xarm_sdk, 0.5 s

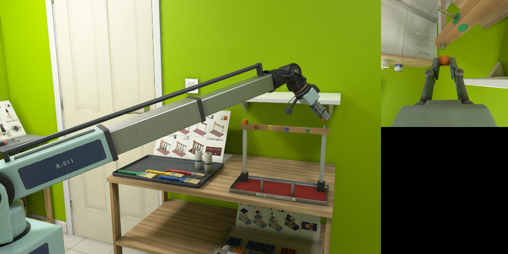R 928 -738 1120, 40 -56 -73, 81 58 0, 23. Base. Camera -462 -796 1337, 89 41 -19, 41 -91 -2
arm.set_servo_cartesian([927.6, -737.5, 1119.9, 180.0, 43.2, 125.5])
arm.set_gripper_position(200)
base.move(0.0, 0.0, 0.0)

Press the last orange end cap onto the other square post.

arm.set_servo_cartesian([926.2, -740.1, 1105.4, 180.1, 43.0, 125.3])
arm.set_gripper_position(88)
base.move(0.0, -0.1, 0.0)
